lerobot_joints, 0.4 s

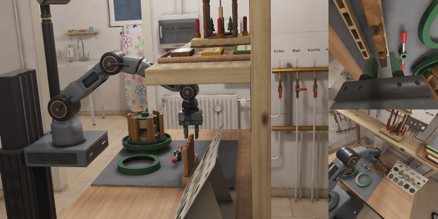R joints 3 47 71 0 63 86, 626 -33 147, 0 0 -100, -100 -1 0, 32. Torso joints 585. Base. Camera 875 -1728 657, -20 95 -22, 98 19 -6
{"j1.pos": 3.3, "j2.pos": 46.6, "j3.pos": 70.9, "j4.pos": 0.1, "j5.pos": 62.5, "j6.pos": 86.2, "grip.pos": 34, "t1.pos": 585.5, "forward.pos": 0.0, "left.pos": 0.0, "turn_left.pos": 0.0}

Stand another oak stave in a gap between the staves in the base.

{"j1.pos": 3.3, "j2.pos": 46.6, "j3.pos": 70.9, "j4.pos": 0.1, "j5.pos": 62.5, "j6.pos": 86.2, "grip.pos": 7, "t1.pos": 585.5, "forward.pos": 0.0, "left.pos": 0.0, "turn_left.pos": 0.0}
